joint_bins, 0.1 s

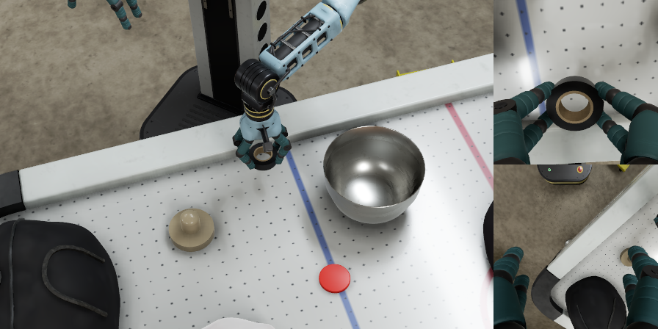R joints 130 -10 -120 63 -38 82 148, 462 87 1154, 0 0 -100, 0 100 0, 112, tips 19 -66 131, 19 66 131, -19 66 131, -19 -66 131. L joints 22 66 -36 95 63 -79 149, 445 422 853, 6 5 -100, 64 -77 0, 41, tips 19 27 130, 19 -30 131, -19 -31 131, -19 29 131. Torso joints 753. Camera 1348 971 2264, -49 -32 -81, -49 87 -5

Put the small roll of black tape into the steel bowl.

128 128 128 128 128 128 128 255 128 128 128 128 128 128 128 128 128 128 128 128 124 140 133 127 139 130 120 60 128 128 128 128 128 128 128 128 128 128 128 128 128
